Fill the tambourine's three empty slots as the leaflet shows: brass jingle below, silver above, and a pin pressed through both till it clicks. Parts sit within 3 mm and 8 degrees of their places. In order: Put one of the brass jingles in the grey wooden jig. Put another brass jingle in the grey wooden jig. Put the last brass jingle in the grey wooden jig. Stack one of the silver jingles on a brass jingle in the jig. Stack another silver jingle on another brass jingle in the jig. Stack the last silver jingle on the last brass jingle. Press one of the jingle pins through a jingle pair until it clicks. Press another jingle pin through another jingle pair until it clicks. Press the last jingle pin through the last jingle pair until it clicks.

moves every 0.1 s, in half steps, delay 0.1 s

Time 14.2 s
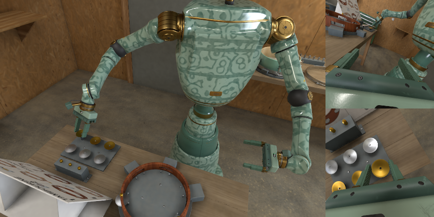C539 R408677418470587460420500560047e446608505 L597677393404508528527484595110e659629434

R557446466502510499500e497500490
R577468452500510500500e500518474
R585486446500510500500e499524460
R588494444499508498500e502528450
R588496444499508498500e507534444
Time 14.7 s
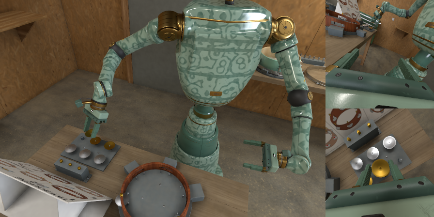C539 R427670406466587463426500567047e446612498 L597677393404508528527484595110e659629434

R588498447500510500500e515542438
R591500447500510500500e524550433
R589500445499508498500e535554432
R589500445500508497500e547558430
R588500447499508498500e559558426
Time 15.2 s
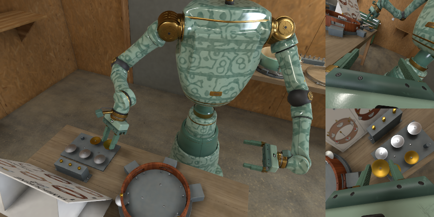C539 R451670391464587467432500574047e454625479 L597677393404508528527484595110e659629434

R586500448500508500500e566552428
R580502450500508500500e567544433
R562502462499506498500
R540502476499504498500
R520500490
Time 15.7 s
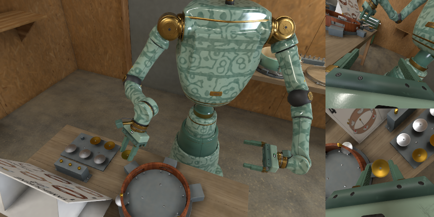C539 R469670380462587469437500578047e468635464 L597677393404508528527484595110e659629434

hold
hold
hold
R500524500
R500550497
R502556496
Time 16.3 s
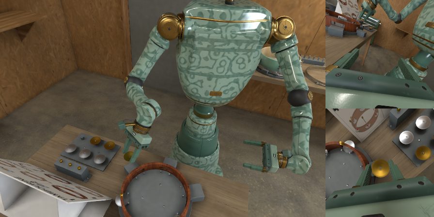C539 R470674379462587469437500578047e469636464 L597677393404508528527484595110e659629434

R503550498
R504534499
R502518499
R500508500
hold
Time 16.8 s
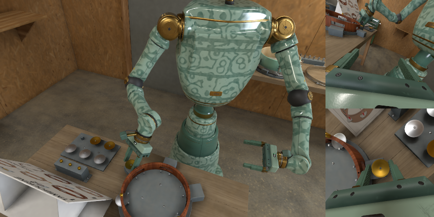C539 R470684378462587469437500578047e469636464 L597677393404508528527484595110e659629434

hold
R501502502500500500510
hold
hold
hold
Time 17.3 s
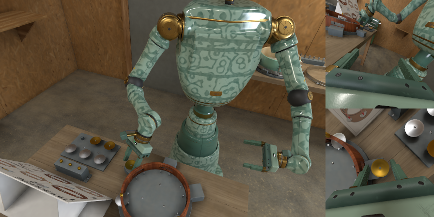C539 R470684379462587468437501578057e469636464 L597677394404508528527484595110e659629434

R500492500 L500500500
R498476501
R485458510501496502500
R463448527501490502500
R439456545502488499500
R423474558502488499500e427448569
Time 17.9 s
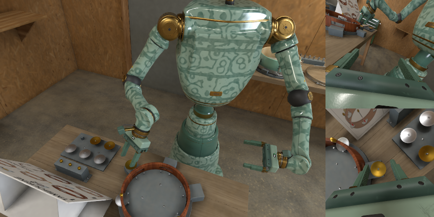C539 R465675382463587467434500575057e461631470 L597677393404507528527484595110e659629434

R414490562502488499500e429438575
R414498562502488499500e434430577
R414504562500488500500e443426573
R414508562500486500500e456428570
R417512560500486500500
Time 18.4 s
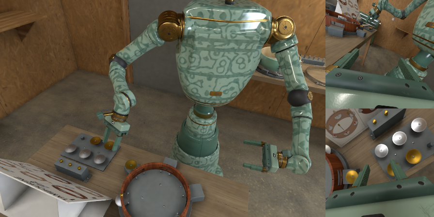C539 R445673397467587464426500568057e447616487 L597677393404508528527484595110e659629434

R419516558500488500500
R431516551501492502500
R451512535501494502500
R473508521
R489504509
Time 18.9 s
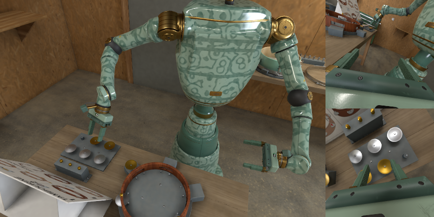C539 R425677411472588461419500559057e442603500 L597677393404508528527484595110e659629434

R497502502500500500500
hold
hold
R500522500e508516497
R500542500e511526491
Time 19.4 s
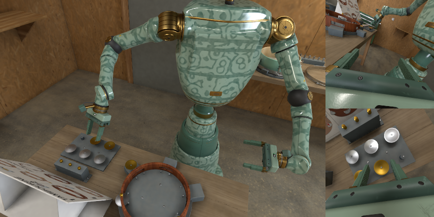C539 R424678412472587461419500559057e442604500 L597677393404508528527484595110e659629434

R500538500e509524493
R500522500e508516497
R501508502
hold
hold
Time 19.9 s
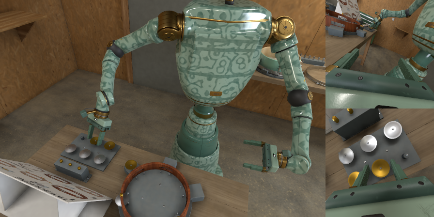C539 R424685412472588461419500559057e444608499 L597677393404508528527484595110e659629434

R500500500
R500500500500500500485
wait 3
R500498500500500500492
R500496500
R500492500
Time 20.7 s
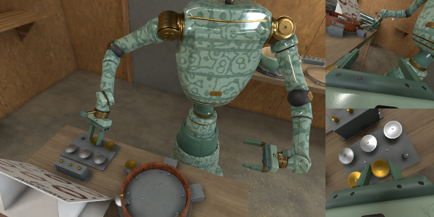C539 R424685412472588461419500559048e444608499 L597677393404508528527484595110e659629434

R501478502
R504464499500498500500
R525452493500492500500
R550446483500486500500
R577458475502482499500e493492488
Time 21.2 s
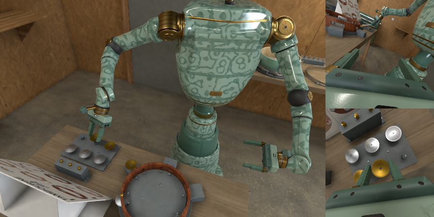C539 R428677410473587460417500556047e441602500 L597677393404508528527484595110e659629434

R597478468502482499500
R604492464500484500500
R604496464500486500500e508536458
R607498465499486498500e518550458
R607498465499484498500e527556456
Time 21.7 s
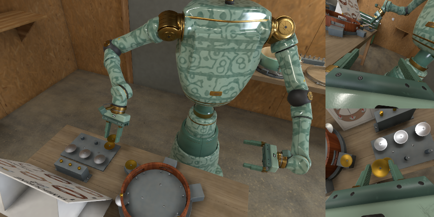C539 R454672401479588457410500543047e443610490 L597677393404508528527484595110e659629434

R607498465499484498500e536562454
R607498465499486498500e544566453
R605500466500486500500e553566451
R605498466500484500500e559562449
R604500464499484498500e562556449
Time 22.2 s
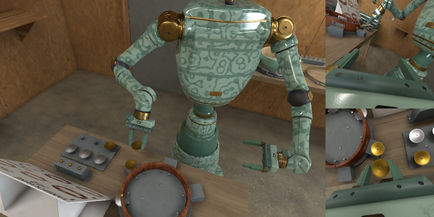C539 R482672392485588454405499531047e455627477 L597677393404508528527484595110e659629434

R604500464499486498500e566550448
R603502466500486500500e568544447
R596502470500486500500e564536452
R574502478499490498500
R549500485499494498500
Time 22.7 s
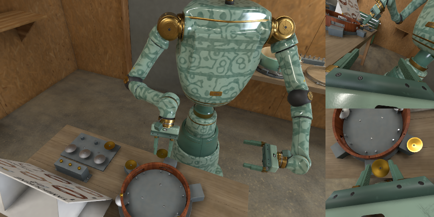C539 R509673383491588453402500518047e472638464 L597677393404508528527484595110e659629434

R522500493
hold
hold
hold
hold
R497518500
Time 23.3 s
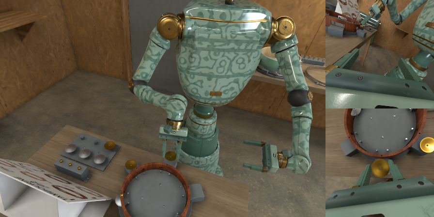C539 R513673381492588452401500516047e474638463 L597677393404508528527484595110e659629434

R496538501
R497544500
R499538498
R499526498
R499516498
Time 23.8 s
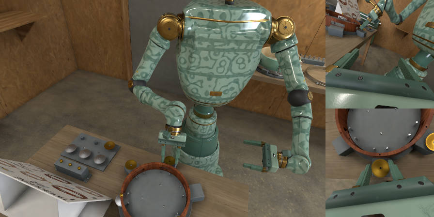C539 R512682381492588452401500517047e473638464 L597677393404508528527484595110e659629434

hold
R500502500
hold
hold
R500498500500500500510
hold
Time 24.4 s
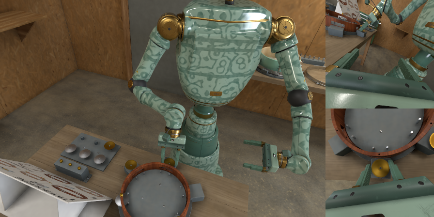C539 R512684380492588452401500516050e473638464 L597677393404508528527484595110e659629434

hold
hold
R500496500
R498482501500502500500
R492466503500504500500
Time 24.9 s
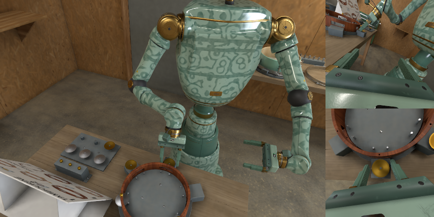C539 R512682380492588452401500517057e473638464 L597677393404508528527484595110e659629434

R467452513500510500500
R434450523502518499500e473488527
R411464532502520499500e456480542
R399486536501520502500
R392496537501520502500
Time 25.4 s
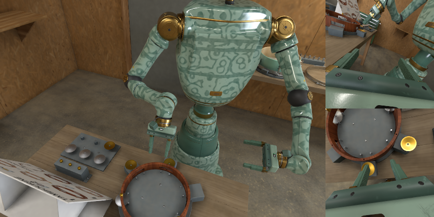C539 R495673387486588454405501531057e464633472 L597677393404508528527484595110e659629434

R390500535501520502500
R392500537502518499500e444448552
R393502538500518500500
R393506538501520502500
R394510537501520502500e462446542
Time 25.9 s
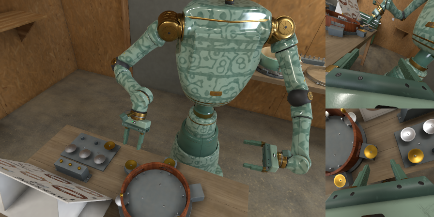C539 R466673397478588458412500547057e448619485 L597677394404508528527484595110e659629434

R396516536500518500500e472454542
R402518534500516500500e481464535
R424516526501514502500
R452512517501510502500
R476506508
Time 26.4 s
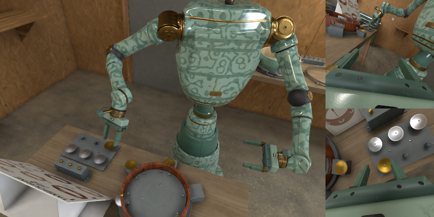C539 R444677404473588462419500559057e444610493 L597677393404508528527484595110e659629434

R492502503
hold
hold
R500522500
R500544500
R500540500
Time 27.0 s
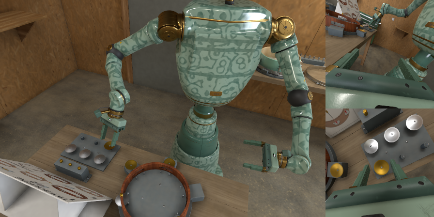C539 R443681405472588462419500559057e445612493 L597677393404508528527484595110e659629434

R501522502
R501508502
hold
hold
R500500500500500500485
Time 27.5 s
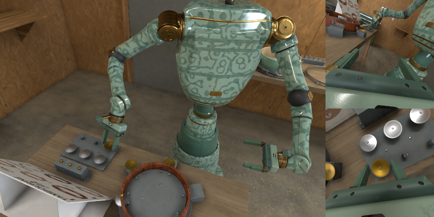C539 R443685405472588462419500559057e446614493 L597677393404508528527484595110e659629434

hold
hold
hold
R500498500
R500494500500500500492
R500484500
